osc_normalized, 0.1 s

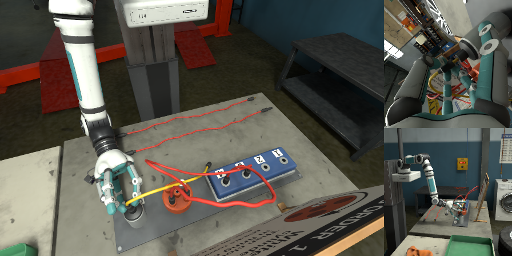R 712 -240 139, 93 16 -34, -17 99 1, 14, tips 0 -18 147, 89 -29 145, 8 11 146, -9 11 145, -89 -29 145. Base. Camera 930 -163 637, -61 26 -75, 36 93 2

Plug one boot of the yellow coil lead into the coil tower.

[-0.010, -0.002, -0.004, 0.009, -0.045, 0.001, 1.00, 0.000, 0.000, 0.000, 0.000, 0.000, 0.000, 0.000, 0.000, 0.000, 0.004, 0.006, 0.001, 0.000, 0.000, 0.000, 0.000, 0.000, 0.000]
